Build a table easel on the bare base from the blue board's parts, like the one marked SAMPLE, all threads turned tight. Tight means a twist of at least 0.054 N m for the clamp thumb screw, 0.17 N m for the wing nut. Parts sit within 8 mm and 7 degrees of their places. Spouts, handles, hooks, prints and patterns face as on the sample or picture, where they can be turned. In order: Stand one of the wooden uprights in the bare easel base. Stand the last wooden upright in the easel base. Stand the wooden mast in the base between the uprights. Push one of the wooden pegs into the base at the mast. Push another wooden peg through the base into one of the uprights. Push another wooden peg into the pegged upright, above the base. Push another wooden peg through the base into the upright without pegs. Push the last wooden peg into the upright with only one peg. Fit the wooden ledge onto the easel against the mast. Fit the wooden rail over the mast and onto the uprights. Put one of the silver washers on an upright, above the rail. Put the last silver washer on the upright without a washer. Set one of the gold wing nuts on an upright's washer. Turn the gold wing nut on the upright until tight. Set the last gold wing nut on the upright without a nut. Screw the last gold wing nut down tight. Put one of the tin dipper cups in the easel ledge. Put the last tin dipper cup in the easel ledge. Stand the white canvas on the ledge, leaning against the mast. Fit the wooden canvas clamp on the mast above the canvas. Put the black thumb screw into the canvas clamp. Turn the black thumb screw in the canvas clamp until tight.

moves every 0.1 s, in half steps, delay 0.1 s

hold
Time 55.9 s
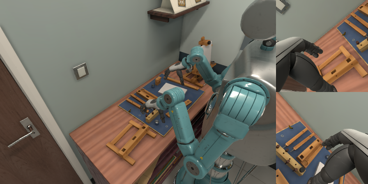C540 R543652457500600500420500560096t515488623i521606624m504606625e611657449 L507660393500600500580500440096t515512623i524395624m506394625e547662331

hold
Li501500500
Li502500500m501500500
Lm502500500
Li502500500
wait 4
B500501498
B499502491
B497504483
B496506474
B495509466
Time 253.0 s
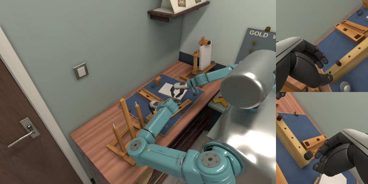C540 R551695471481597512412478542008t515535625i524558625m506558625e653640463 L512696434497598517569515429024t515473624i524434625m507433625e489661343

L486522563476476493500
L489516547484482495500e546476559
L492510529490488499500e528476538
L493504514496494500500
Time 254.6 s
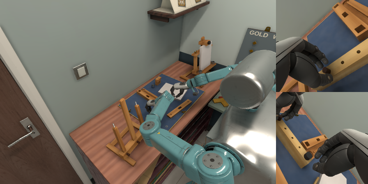C540 R551695471481597512412478542008t515535625i524558625m506558625e653640463 L509710446500600500580500440024t515473624i524434625m507433625e503654362

hold
L500502500
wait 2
Lt500497500i500502500m500503500
Lt500494500i500504500m500505500
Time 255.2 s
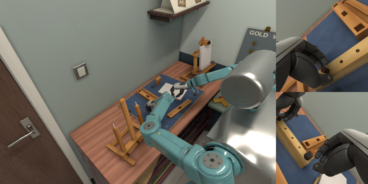C540 R551695471481597512412478542008t515535625i524558625m506558625e653640463 L509711446500600500580500440024t515473625i524434625m507433625e503654362

hold
Lt500495500i500504500m499500500
Lt500495500i500504500
Lt500495499i500504500
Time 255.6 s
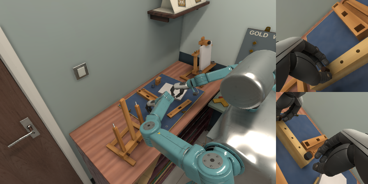C540 R551695471481597512412478542008t515535625i524558625m506558625e653640463 L509711446500600500580500440015t515467625i524438625m506435626e503654362

Lt500495500i500505500m500499500
Lt500497499i499501500m500502499
Lt501491497i499504498m500505498
Lt501485494i498507497m500508497
Lt502482494i499508497m500509497
hold
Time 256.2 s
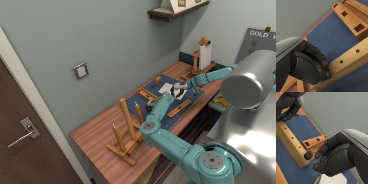C540 R551695471481597512412478542008t515535625i524558625m506558625e653640463 L509711446500600500580500440013t515465625i524440625m506435625e503654362

hold
R498500496 L500492500
R494500492500500502500 L500480500
R489500483502500504500 L500458500
R484500475502500504500 L496440500t501485495i499505499m500506498
R476500467502502506500e478508505 L500434496500500496500t500487495m500507497
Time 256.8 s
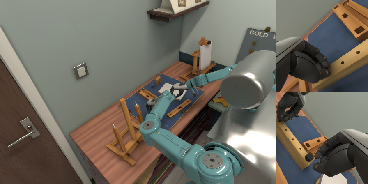C540 R550695469480597513412476541008t515535625i524558625m506558625e652641463 L510707445500600500580500440003t516460623i523445624m506438625e502653362

R472500462502502508500 L509432487499500490500i499504499m500509497
R469500454504500508500 L522424471501498480500i499505498m499510496e469472484
R467500452504500508500 L531420454502494468500e460478472
R465500452504502508500 L535418444502494462500
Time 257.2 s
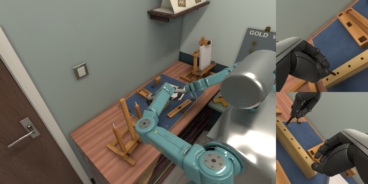C540 R544695461475596515414471542008t515535625i524558625m506558625e647644464 L512692442507600501580495441002t516459623i523445624m506438625e497647360

R465500452505502510500 L537416442502496460500
R467500450505502510500 L539416444500496460500i499502500e468482470
R467500450505502510500 L539420444500494460500e470482472
R467500452504502508500 L532424440502494460500
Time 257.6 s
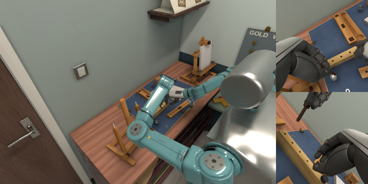C540 R536695451469593519416464542008t515535625i524558625m506558625e638651464 L521674431534594503578473443001t516458623i523447624m505438625e489644354

R467502452504500508500 L522436433504494462500
R465502450502500508500 L495462420510492465500
R465502450500502508500e447526485 L469488410514490467500
R465504452498502506500 L450508401518488469500
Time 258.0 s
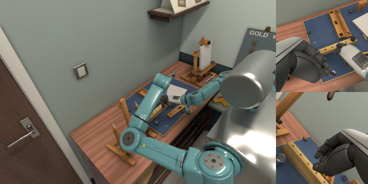C540 R529695441464591521419458541008t515535625i524558625m506558625e628659462 L525660417557581509571456445001t516458623i523447624m505438625e482646343

R463504454496502504500 L444516397520486471500
R465508454494502502500 L442518397520488473500t499489496i499502499m500511496
R465506454494502502500 L442516397520488473500
R465508454492502502500e451518477 L442516397520488473500
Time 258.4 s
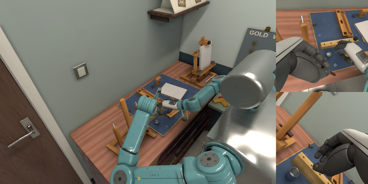C540 R521696431461590520421456544008t515535625i524558625m506558625e616664457 L514662396571565526566449445001t516458623i523447624m505438625e477657310

R465506456492502502500 L444518399518488473500
R470506464494500500500 L453514417515490477500
R478506471496500500500 L464512434513492483500
R481504477496502502500 L469510444511492485500
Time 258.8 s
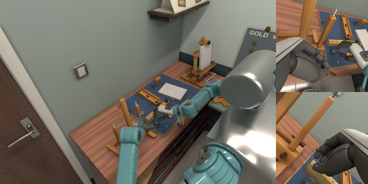C540 R514698421460590516422458546008t515535625i524558625m506558625e607668452 L503664376579546541561445443001t516459623i523447624m505438625e483655274

R483502477496502502500 L471510448509494485500
R485502479496500500500 L475510457507496488500e527452446
R487504483496500500500 L480508465507496490500t498489495i500502499m501510495e530500466
R487504485 L480508465507496490500e538540472
